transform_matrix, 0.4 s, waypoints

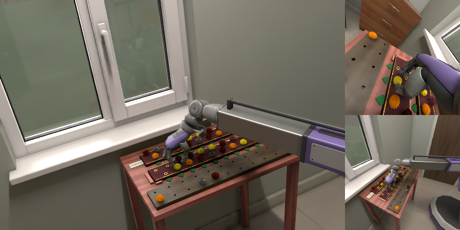R 633 579 52, 0 0 -100, 3 100 0, 27, tips 14 26 121, 24 69 123, 5 68 123, -8 29 65, -18 31 57. Camera -427 711 804, 88 -11 -46, -19 -97 -12
matrix: -1.000 0.031 -0.003 0.633 0.031 1.000 0.000 0.579 0.003 0.000 -1.000 0.052; gripper: 0.027; thumb: 0.014 0.026 0.121; index: 0.024 0.069 0.123; middle: 0.005 0.068 0.123; ring: -0.008 0.029 0.065; little: -0.018 0.031 0.057

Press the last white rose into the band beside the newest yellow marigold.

matrix: -0.978 0.207 -0.001 0.538 0.207 0.978 0.001 0.528 0.001 0.001 -1.000 0.065; gripper: 0.046; thumb: 0.015 0.017 0.122; index: 0.024 0.078 0.123; middle: 0.006 0.078 0.123; ring: -0.009 0.031 0.077; little: -0.018 0.032 0.070
